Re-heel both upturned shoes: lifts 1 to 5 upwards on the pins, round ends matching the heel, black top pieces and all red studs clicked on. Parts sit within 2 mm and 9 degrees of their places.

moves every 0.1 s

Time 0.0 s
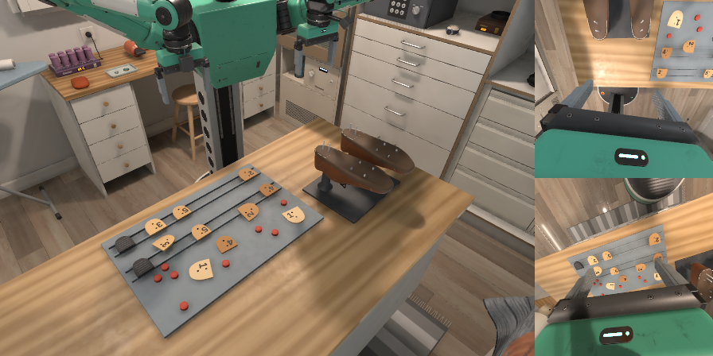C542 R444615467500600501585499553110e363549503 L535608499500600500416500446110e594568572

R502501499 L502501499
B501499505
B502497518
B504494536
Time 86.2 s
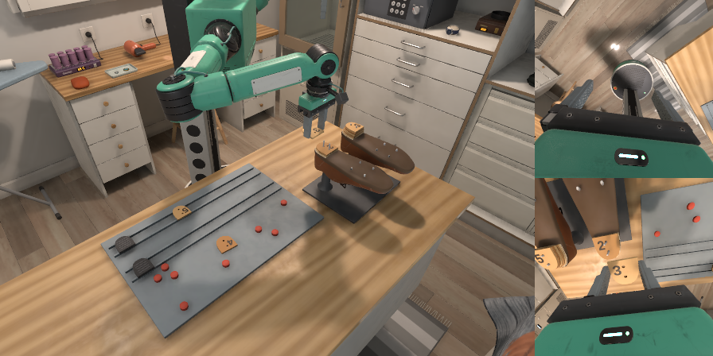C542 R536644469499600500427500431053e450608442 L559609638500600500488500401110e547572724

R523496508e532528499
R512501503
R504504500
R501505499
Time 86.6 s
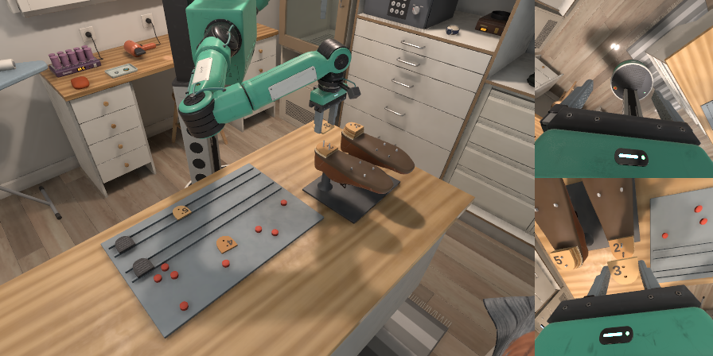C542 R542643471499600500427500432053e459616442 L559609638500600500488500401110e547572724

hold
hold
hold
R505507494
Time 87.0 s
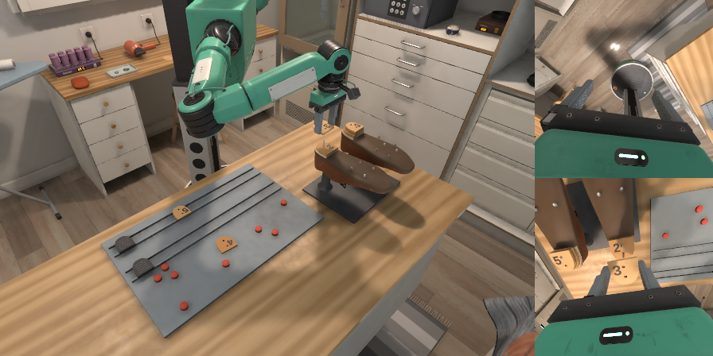C542 R542644471499600500427500431053e459616442 L559609638500600500488500401110e547572724

R509513491
R511517489
R510518490
R507516493500501500500
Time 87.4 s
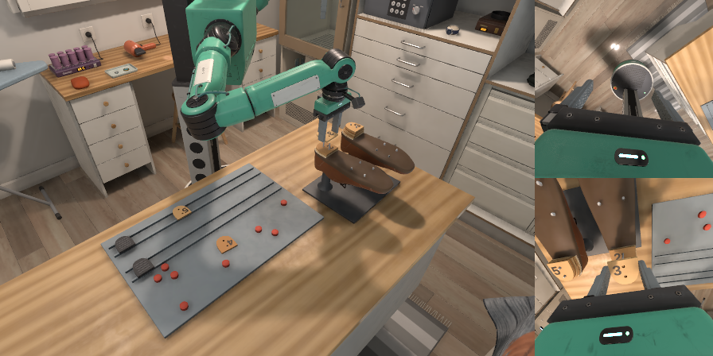C542 R545649467499600500427500431053e460618442 L559609638500600500488500401110e547572724

R504514496
R502511498
R501509499
R501510499
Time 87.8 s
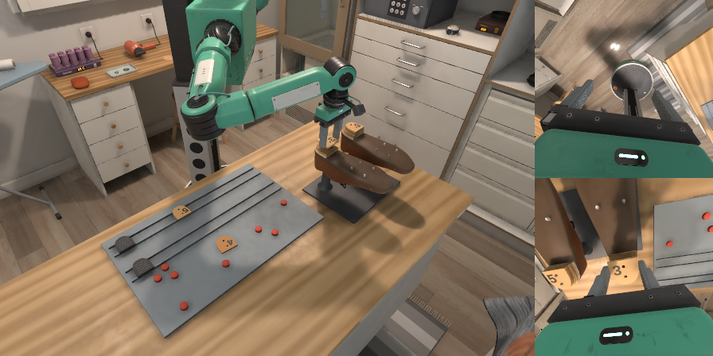C542 R546654467499600500427500432053e460618442 L559609638500600500488500401110e547572724

R501512498
R502514498
R502514499
R502510499
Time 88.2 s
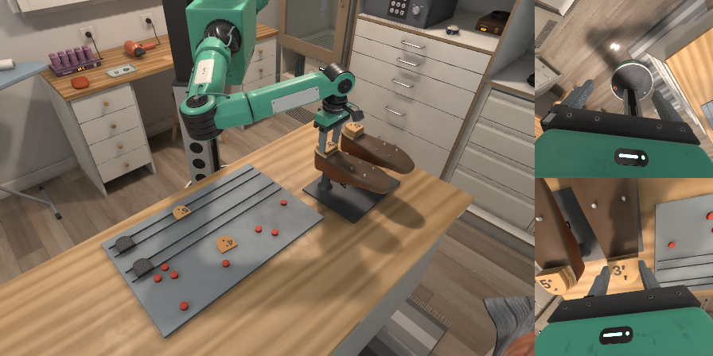C542 R546658467499600500427500432053e459619442 L559609638500600500488500401110e547572724

hold
hold
R501502498500500500510
hold
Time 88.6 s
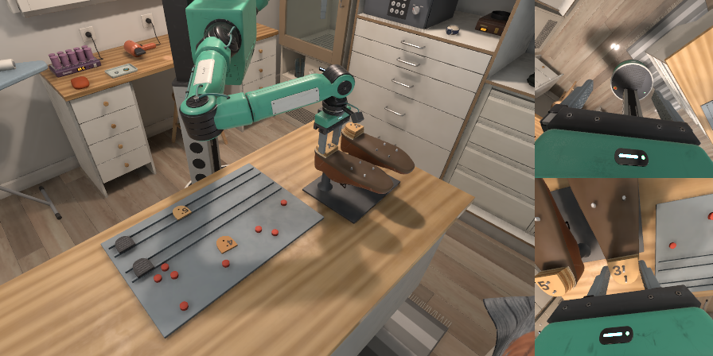C542 R546659467499600500427500432062e459618442 L559609638500600500488500401110e547572724

hold
R501502499
R501501499
R501493499
R500484497500500500503
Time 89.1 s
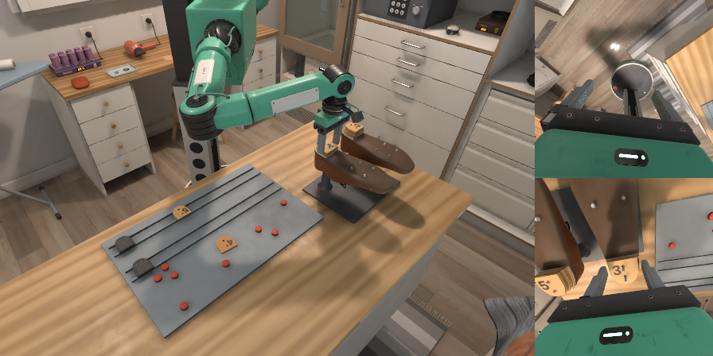C542 R546658467499600500427500432063e459618442 L559609638500600500488500401110e547572724

R492476491
R482475483500501500500
R472489475500502500500
R465506469
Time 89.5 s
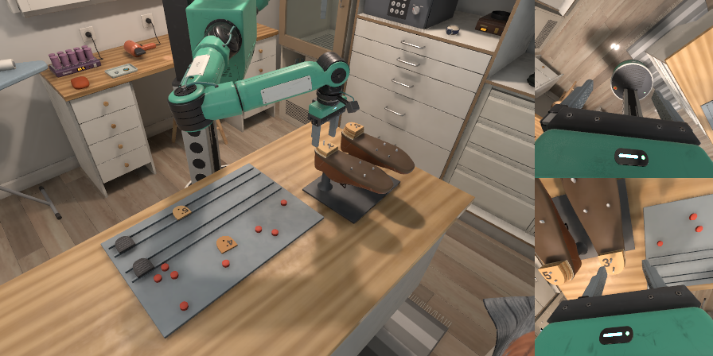C542 R539649461500600500426500433066e450609442 L559609638500600500488500401110e547572724

R462517466501502501500
R463521465501503500500e454449516
R464522465
R464522466500502500500
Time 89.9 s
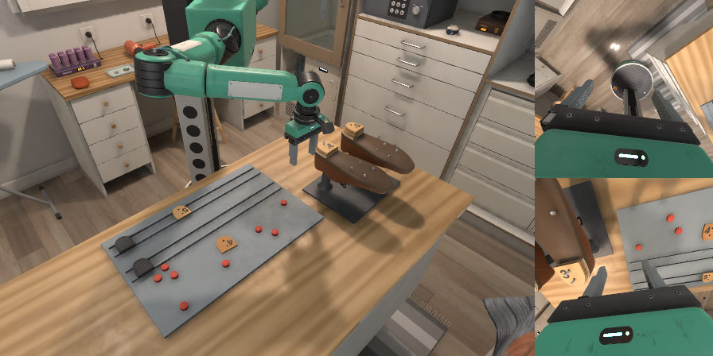C542 R522656448500600501424500435066e433589447 L559609638500600500488500401110e547572724

R463522466
R463522466500502500500
R463521466500503500500
R463522465
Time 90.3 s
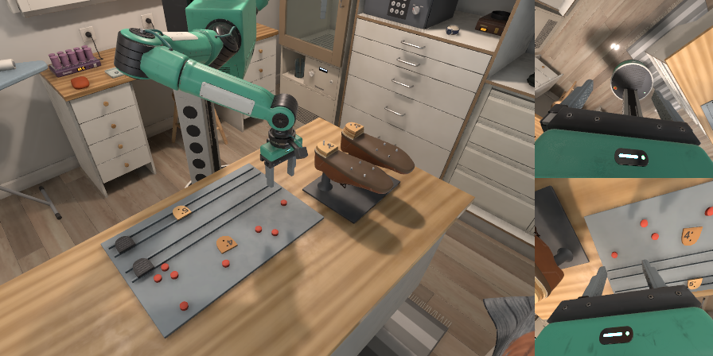C542 R506664434500600501422500438066e423580453 L559609638500600500488500401110e547572724

R463522466499502501500
R463522466500502500500
R463521466500502500500e480492512
R463522466500502500500e483495510
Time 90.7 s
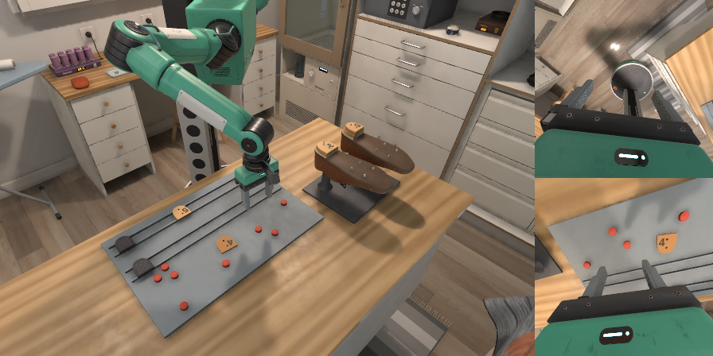C542 R490673421500600501420500440066e418578456 L559609638500600500488500401110e547572724

R463524466499502501500e486497508
R464526467499502501500
R468527470500502500500
R473529474500502500500
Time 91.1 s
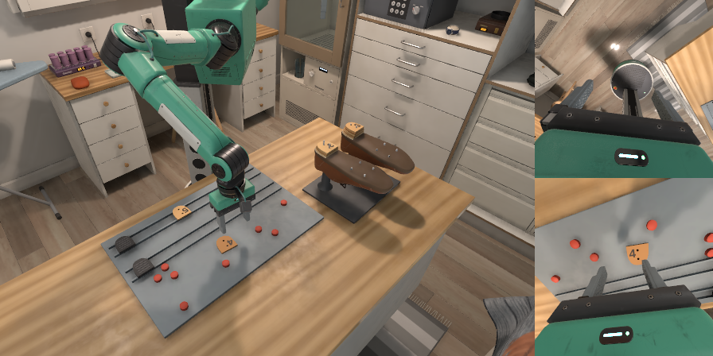C542 R474683408499600500418500443066e416581456 L559609638500600500488500401110e547572724

R483526484
R493521492
R500513497500501500500
hold
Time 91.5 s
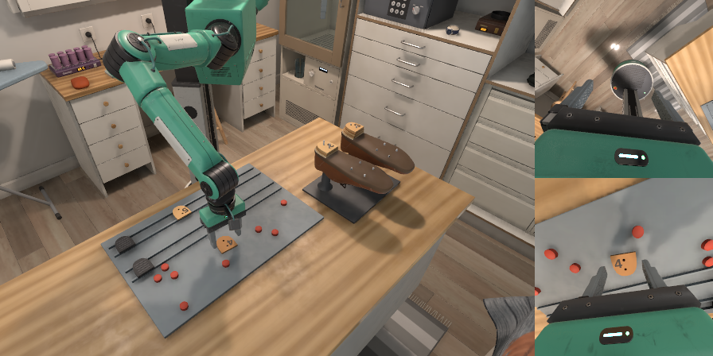C542 R469691404499600500417500444066e418584454 L559609638500600500488500401110e547572724

hold
hold
hold
R500508498
R500514498500499501500
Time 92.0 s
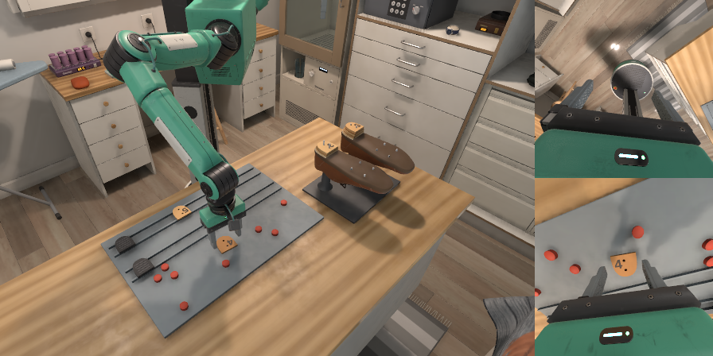C542 R469691404499600500417500444066e418584454 L559609638500600500488500401110e547572724

R500517498
R500515498500500500500
hold
hold
